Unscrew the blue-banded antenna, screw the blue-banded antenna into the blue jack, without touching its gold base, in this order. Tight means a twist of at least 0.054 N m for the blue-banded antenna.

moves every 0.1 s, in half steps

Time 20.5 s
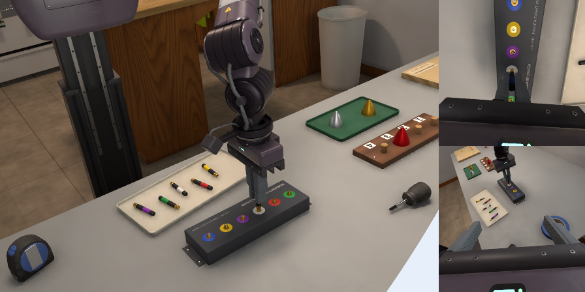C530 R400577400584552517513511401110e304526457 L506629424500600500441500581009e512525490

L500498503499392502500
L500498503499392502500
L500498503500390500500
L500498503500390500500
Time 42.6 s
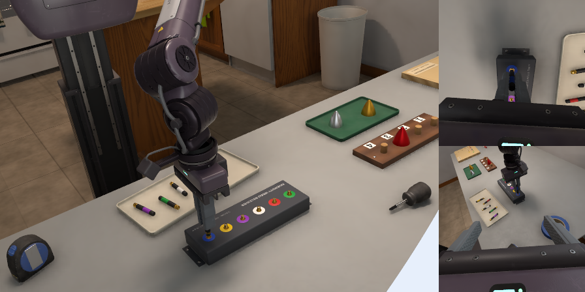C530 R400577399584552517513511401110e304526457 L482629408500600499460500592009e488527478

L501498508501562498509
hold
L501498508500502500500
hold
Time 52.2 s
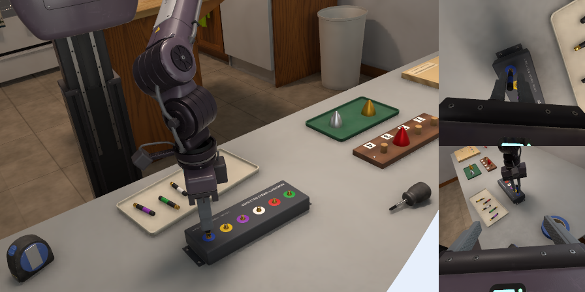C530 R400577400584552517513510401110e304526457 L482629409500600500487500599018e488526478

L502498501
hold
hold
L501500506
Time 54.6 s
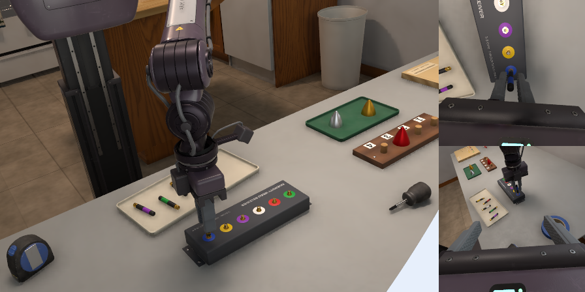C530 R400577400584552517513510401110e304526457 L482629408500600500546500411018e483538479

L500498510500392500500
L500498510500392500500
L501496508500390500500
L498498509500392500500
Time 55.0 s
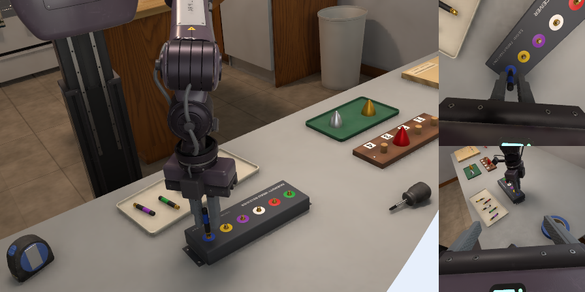C530 R400577400584552517513511401110e304526457 L482629408500600500597500475018e483540479

L498498509500392500500
L501498508499392502500
L500496510499392502500
L501496508500398500500
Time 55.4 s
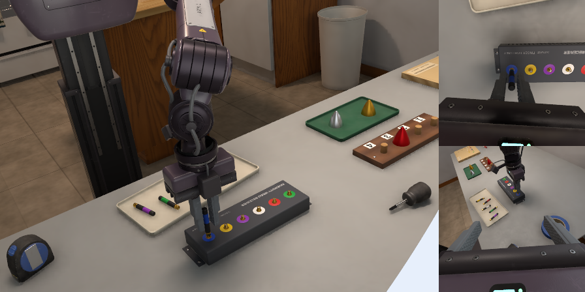C530 R400577400584552517513511401110e304526457 L482629408500600500584500555018e484542480

L500498507500438500500
L497498508500480500500
hold
L502496507499500502482
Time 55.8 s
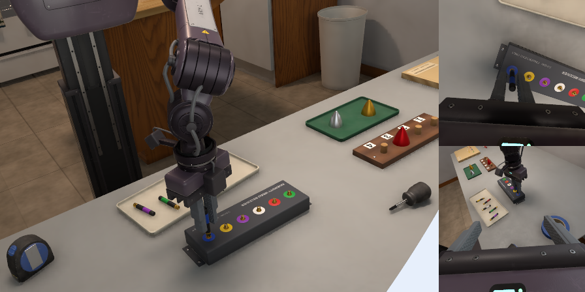C530 R400577400584552517513511401110e304526457 L482629408500600500565500576018e483542480

hold
L501496508
hold
hold
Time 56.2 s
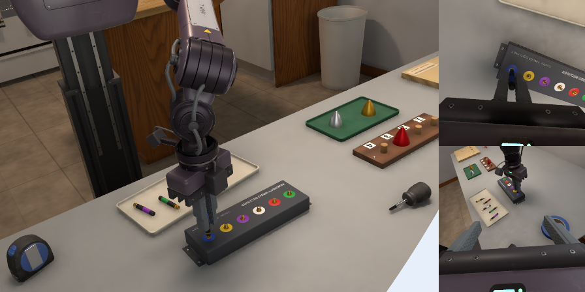C530 R400577400584552517513510401110e304526457 L482629408499600500565500576010e484542480

hold
hold
hold
hold
L498498509500548500500
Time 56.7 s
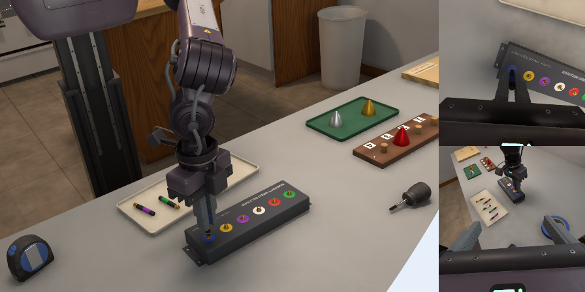C530 R400577400584552517513511401110e304526457 L482629408500600500569500573009e484542480

L498498509498594499500
L500498510498606499500
L501498508500608500500
L501498508500610500500
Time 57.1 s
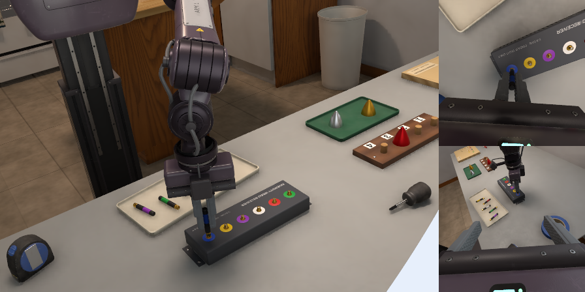C530 R400577399584552517513511401110e304526457 L482629408500600500600500499009e483541479

L501498508498608499500
L503498510498608499500
L503498510500608500500
L504498508500608500500
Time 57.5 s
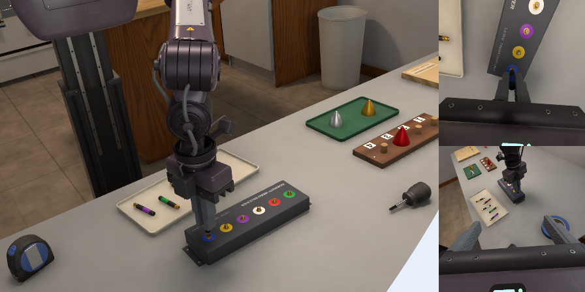C530 R400577400584552517513511401110e304526457 L482629408500600500566501425009e483540479

L504498508498608499500e498488496
L504498508498608499500e507482498
L505498506498610499500e504482495
L505498506500608500500
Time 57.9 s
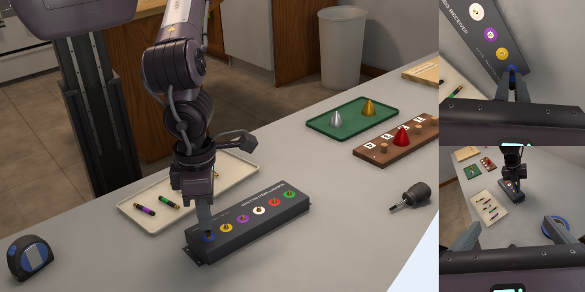C530 R400577400584552517513510401110e304526457 L482629408500600500488500401009e485536479

L505498506500608500500
L504498505498608499500
L505498504497608500500
L505498504499610502500
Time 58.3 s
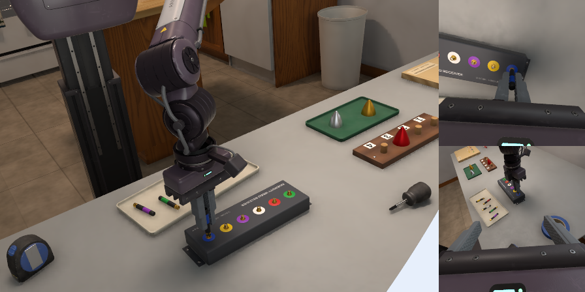C530 R400577400584552517513510401110e304526457 L482629409499600500418499442009e486532479

L505498504498608499500
L503498502498608499500
L503498502500608500500e487496498
L503498502500608500500e487506498
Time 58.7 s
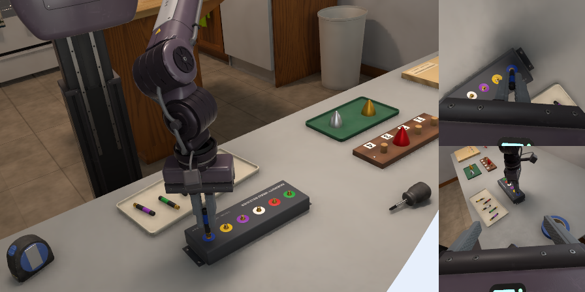C530 R400577400584552517513511401110e304527457 L482629409500600500402500522009e487529478

L502498504500610500500e488508499
L502498504498610499500e492508497
L500498503499608502500e490506497
L499498504500608500500e486506495
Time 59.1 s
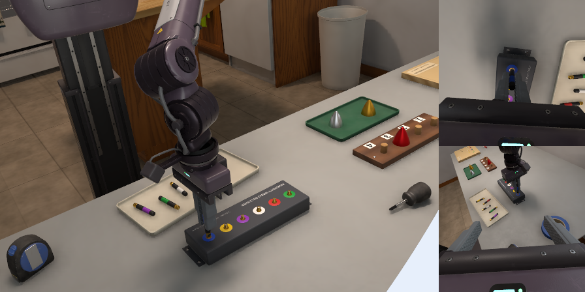C530 R400577400584552517513510401110e304526457 L482629408500600500451500587009e487529478

L499498504498602499510
L499498504500562500509
L499498504500520500500
hold
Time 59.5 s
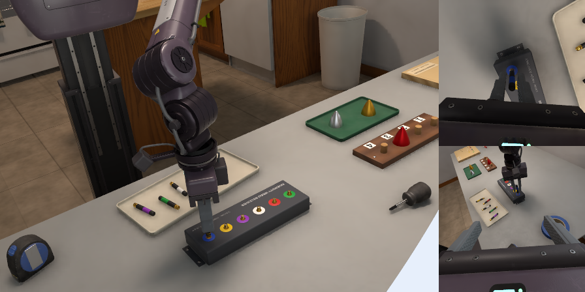C530 R400577400584552517513511401110e304526457 L482629408500600500487500599019e487527478

L501498506500500500500
hold
hold
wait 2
L501498506500454500500
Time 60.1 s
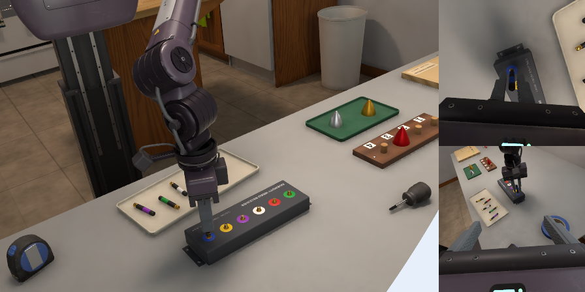C530 R400577400584552517513511401110e304526457 L482629408500600500483500598018e487527478

L501498506500406500500
L501498506500392500500
L502498507500392500500
L501498506500392500500
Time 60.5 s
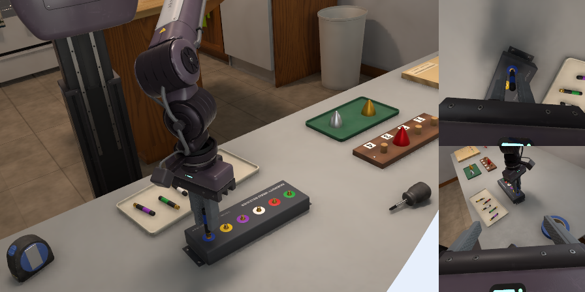C530 R400577400584552517513511401110e304526457 L482629408500600500416500554018e486532478

L500498507500392500500
L500498507500392500500
L502498507500392500500
L500500507500392500500
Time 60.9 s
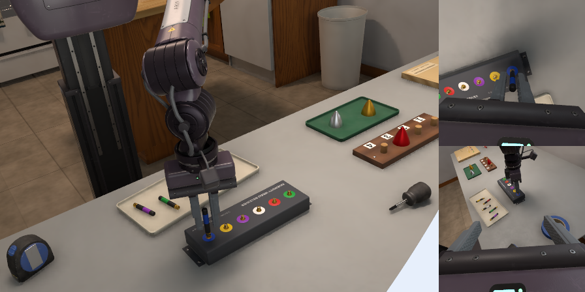C530 R400577400584552517513510401110e304526457 L482629408500600500404500474018e484536479

L500498507500390500500e494504501
L500498510500390500500
L501496508500392500500
L500498507500392500500
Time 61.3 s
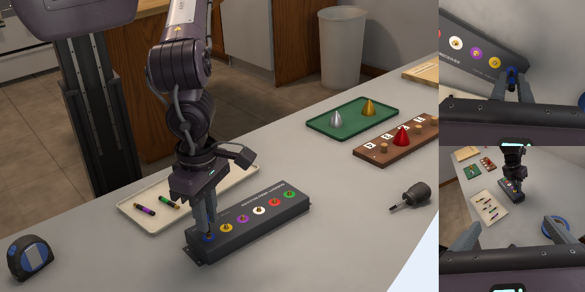C530 R400577400584552517513511401110e304527457 L482629408500600500455500411018e485537479

L501498508500392500500
L500498507500392500500
L500498510500392500500
L498498509500392500500
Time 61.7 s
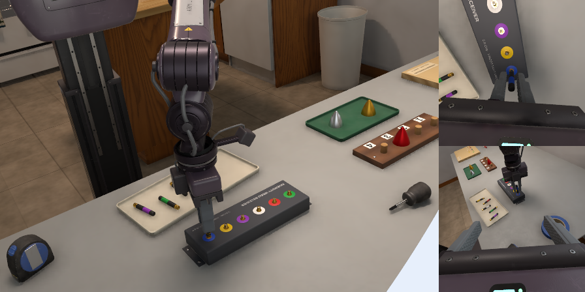C530 R400577400584552517513511401110e304527457 L482629408500600500536500407018e484540479

L502496507500392500500
L498498509500390500500
L500498510500390500500
L501496508500392500500
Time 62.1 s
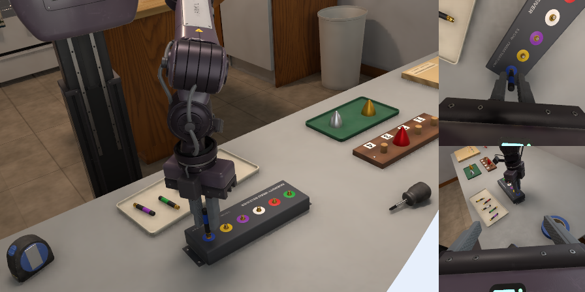C530 R400577400584552517513511401110e304527457 L482629408500600500594500465018e484541480

L501496508500392500500
L498498509499392502500
L500498507499392502500
L500498507500392500500
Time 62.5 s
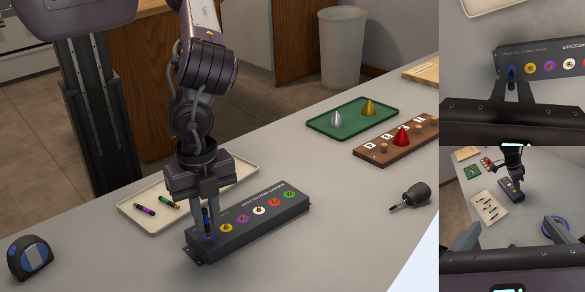C530 R400577400584552517513511401110e304527457 L482629408500600500589500546018e485543480

L500498507500398500500
L500498507500438500500
L501496508499480502500
L500496507
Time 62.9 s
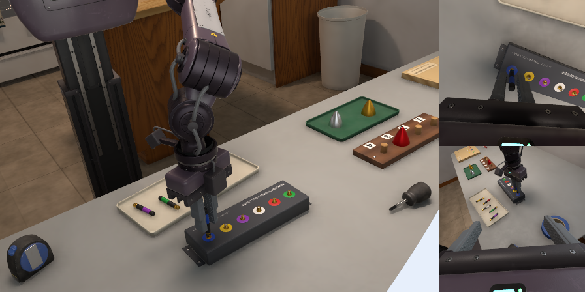C530 R400577400584552517513511401110e304527457 L482629408500600500565500576018e485544481

L502498507500500500482
hold
hold
hold
